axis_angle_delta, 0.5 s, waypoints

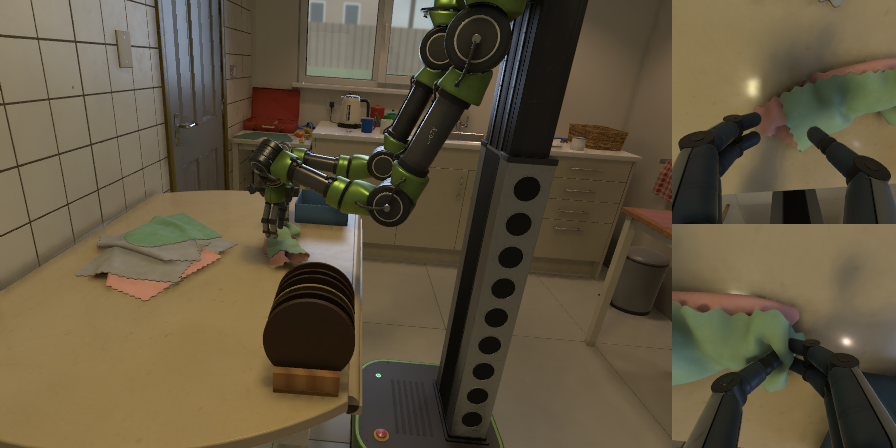R 532 -200 811, 0 0 -100, 27 -96 0, 0, tips 0 -7 146, 12 10 146, -12 9 147. L 519 8 879, 0 0 -100, -18 -98 0, 50, tips 0 34 145, 12 -33 146, -12 -33 146. Base. Camera 305 1119 1342, 3 -93 -36, -100 -6 6

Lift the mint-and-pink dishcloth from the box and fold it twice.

right position: 0.4 0.1 0.2; rotation: -0.29 0.02 -0.96 0.4; gripper: 3.4; thumb: 0.0 -1.9 0.0; index: 0.0 1.5 0.0; middle: 0.0 1.6 -0.1
left position: 0.0 0.0 0.0; rotation: -0.70 0.15 -0.69 0.5; gripper: 5.0; thumb: 0.0 0.0 0.0; index: 0.0 0.0 0.0; middle: 0.0 0.0 0.0
